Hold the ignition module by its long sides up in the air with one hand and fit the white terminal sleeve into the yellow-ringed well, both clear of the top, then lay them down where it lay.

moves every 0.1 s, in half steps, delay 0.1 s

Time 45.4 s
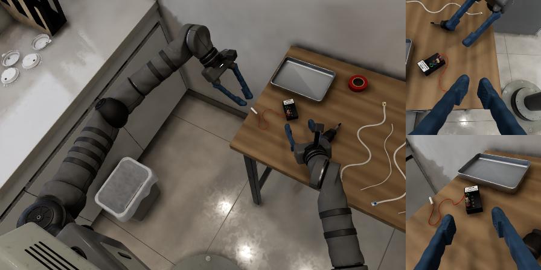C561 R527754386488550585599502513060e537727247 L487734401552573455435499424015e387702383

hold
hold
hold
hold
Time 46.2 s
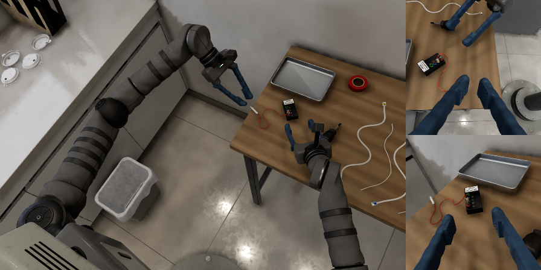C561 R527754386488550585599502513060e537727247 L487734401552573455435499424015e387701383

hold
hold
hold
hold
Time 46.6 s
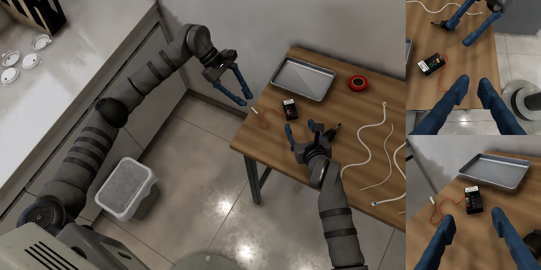C561 R527754386488550585599502513060e537727247 L487734401552573455435499424015e387701383

hold
hold
hold
hold
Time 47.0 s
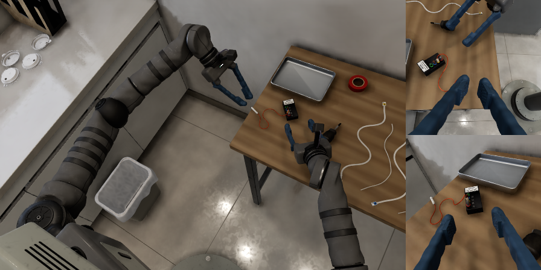C561 R527754386488550585599502513060e537727247 L487734401552573455435499424015e387701383

hold
hold
hold
hold
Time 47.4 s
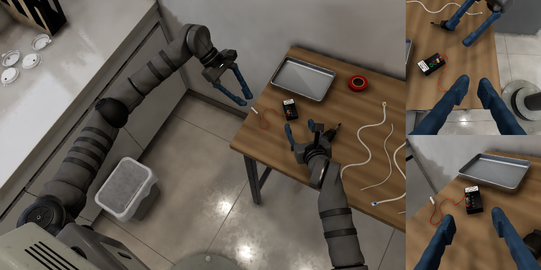C561 R527754386488550585599502513060e537727247 L487734401552573455435499424015e387701383

hold
hold
hold
hold
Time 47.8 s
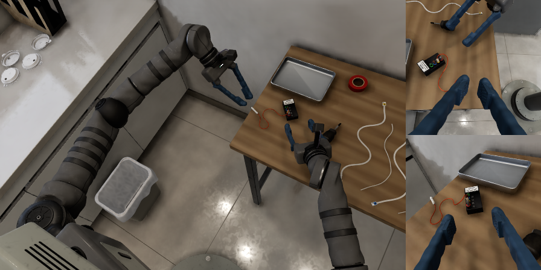C561 R527754386488550585599502513060e537727247 L487734401552573455435499424015e387701383

done
